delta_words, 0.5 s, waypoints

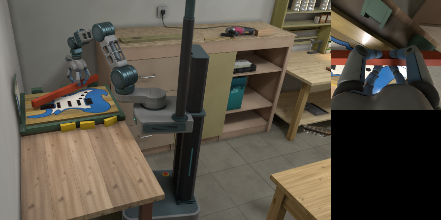R -504 837 1797, 2 100 -3, 98 -1 18, 33, tips 0 -26 155, 26 0 156, 0 26 156, -27 0 156. Base. Camera 1770, 3 49 87, 100 -6 0

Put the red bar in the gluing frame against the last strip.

R right 1 away 39 tipnear 4 cw 30 tipright 3 close 14t500521488i466500480m500467480r534500479 B500500500
